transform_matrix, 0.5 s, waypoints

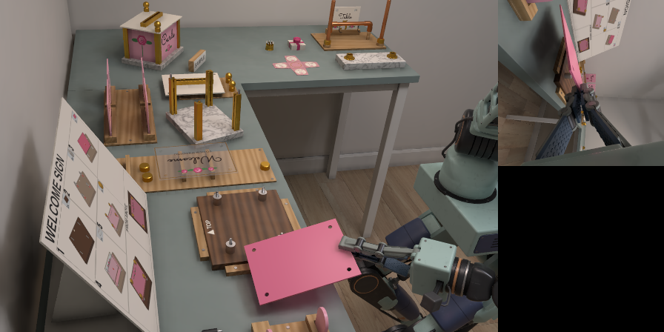R 443 238 90, 75 -65 -14, 27 10 96, 2. Base. Camera 823 893 761, -21 -80 -57, -97 21 6
matrix: 0.610 0.268 0.746 0.443 0.754 0.095 -0.650 0.238 -0.245 0.959 -0.144 0.090; gripper: 0.002
base: 0.000 0.000 0.000

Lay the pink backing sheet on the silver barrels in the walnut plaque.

matrix: 0.449 0.249 0.858 0.526 0.876 0.066 -0.477 0.180 -0.175 0.966 -0.189 0.131; gripper: 0.000
